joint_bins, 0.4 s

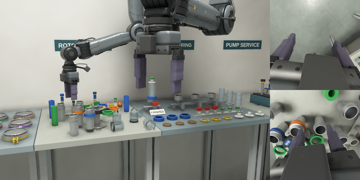R joints -11 -3 29 89 -16 -78 -6, 310 -401 148, 0 0 -100, -13 -99 0, 56. L joints 13 2 4 87 6 -100 -10, 505 295 301, 0 0 -100, 0 -100 0, 94. Torso joints 756. Base. Camera 957 655 394, -71 -68 -18, -69 72 0

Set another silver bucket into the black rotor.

150 155 162 85 87 138 82 152 128 128 128 128 128 128 128 255 128 128 128 128
